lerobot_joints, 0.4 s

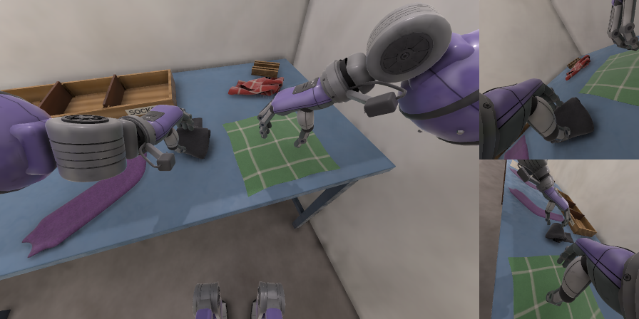R joints 102 54 -56 123 87 -72 0, 457 -97 103, 0 0 -100, 43 90 0, 62, tips 15 9 124, 21 86 125, 4 86 125, -13 86 121. L joints 140 62 -119 144 21 -66 93, 487 142 70, 33 -6 -94, -93 17 -34, 47, tips 15 -17 124, 21 -79 125, 4 -81 125, -12 -81 122. Torso joints 281. Base. Head 0 54. Camera 196 0 373, 59 0 -81, 0 -100 0
{"right_j1.pos": 102.3, "right_j2.pos": 54.3, "right_j3.pos": -56.2, "right_j4.pos": 123.3, "right_j5.pos": 86.9, "right_j6.pos": -72.3, "right_j7.pos": -0.3, "right_grip.pos": 65, "right_thumb_x.pos": 15.0, "right_thumb_y.pos": 8.6, "right_thumb_z.pos": 124.4, "right_index_x.pos": 21.0, "right_index_y.pos": 85.7, "right_index_z.pos": 125.4, "right_middle_x.pos": 4.1, "right_middle_y.pos": 85.6, "right_middle_z.pos": 125.4, "right_ring_x.pos": -12.7, "right_ring_y.pos": 86.4, "right_ring_z.pos": 121.4, "left_j1.pos": 139.9, "left_j2.pos": 62.0, "left_j3.pos": -118.8, "left_j4.pos": 143.8, "left_j5.pos": 21.3, "left_j6.pos": -66.1, "left_j7.pos": 92.9, "left_grip.pos": 49, "left_thumb_x.pos": 15.5, "left_thumb_y.pos": -17.3, "left_thumb_z.pos": 124.2, "left_index_x.pos": 21.2, "left_index_y.pos": -78.7, "left_index_z.pos": 125.3, "left_middle_x.pos": 3.8, "left_middle_y.pos": -80.8, "left_middle_z.pos": 125.3, "left_ring_x.pos": -12.4, "left_ring_y.pos": -81.3, "left_ring_z.pos": 121.7, "t1.pos": 280.9, "forward.pos": 0.0, "left.pos": 0.0, "turn_left.pos": 0.0, "pan.pos": 0.0, "tilt.pos": 54.0}

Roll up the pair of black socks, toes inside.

{"right_j1.pos": 102.1, "right_j2.pos": 54.3, "right_j3.pos": -56.3, "right_j4.pos": 123.3, "right_j5.pos": 86.7, "right_j6.pos": -72.2, "right_j7.pos": -0.3, "right_grip.pos": 64, "right_thumb_x.pos": 15.1, "right_thumb_y.pos": 8.2, "right_thumb_z.pos": 124.4, "right_index_x.pos": 20.3, "right_index_y.pos": 85.5, "right_index_z.pos": 125.4, "right_middle_x.pos": 3.6, "right_middle_y.pos": 85.7, "right_middle_z.pos": 125.3, "right_ring_x.pos": -12.7, "right_ring_y.pos": 86.9, "right_ring_z.pos": 121.4, "left_j1.pos": 130.2, "left_j2.pos": 62.3, "left_j3.pos": -123.3, "left_j4.pos": 142.1, "left_j5.pos": -2.1, "left_j6.pos": -64.8, "left_j7.pos": 100.3, "left_grip.pos": 55, "left_thumb_x.pos": 15.2, "left_thumb_y.pos": -13.1, "left_thumb_z.pos": 124.4, "left_index_x.pos": 21.2, "left_index_y.pos": -80.3, "left_index_z.pos": 125.2, "left_middle_x.pos": 3.8, "left_middle_y.pos": -81.4, "left_middle_z.pos": 125.3, "left_ring_x.pos": -12.4, "left_ring_y.pos": -81.3, "left_ring_z.pos": 121.7, "t1.pos": 282.0, "forward.pos": 0.0, "left.pos": -0.1, "turn_left.pos": 0.0, "pan.pos": -0.1, "tilt.pos": 54.0}
